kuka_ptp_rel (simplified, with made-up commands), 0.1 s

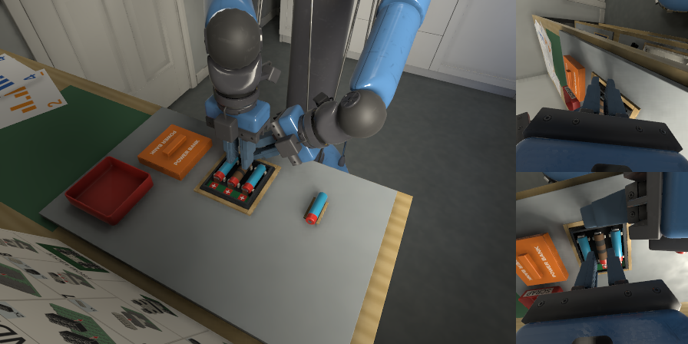R joints -30 17 71 0 -89 35, 475 15 68, 0 0 -100, 9 100 0, 21. L joints -3 1 71 55 -75 -20, 413 22 37, 3 -79 -61, 13 61 -78, 13. Torso joints 787. Base. Camera 850 211 501, -61 -26 -75, -39 92 0

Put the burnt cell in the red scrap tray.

L: GRIP(14.3)
